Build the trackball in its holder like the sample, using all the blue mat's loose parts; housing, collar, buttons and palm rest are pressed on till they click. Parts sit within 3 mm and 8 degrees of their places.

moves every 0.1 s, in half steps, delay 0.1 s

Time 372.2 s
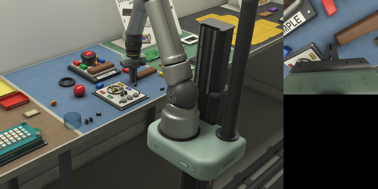C530 R499717655500600500593500537006e517593595

R500490500
R495480495500496500500
R484472485500488500500
R473472472500476500500
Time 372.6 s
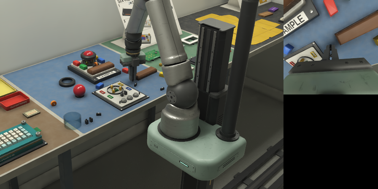C530 R498714654500600500592500539006e517592594

R460476460500464500500
R453484458500460500500
R455498459500464500500
R468508469500472500500
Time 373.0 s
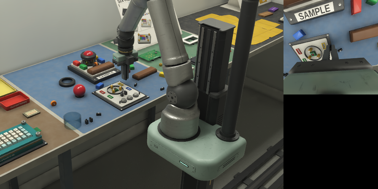C530 R489710646500600500579500562006e518589587

R481510482500484500500
R490506492500492500500
hold
hold
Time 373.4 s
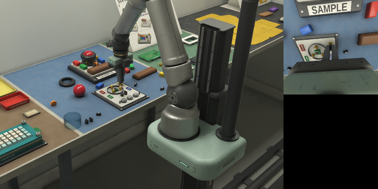C530 R485712642500600500571500571006e517589586

hold
R502504501
R502508500
R500510500
R500508500
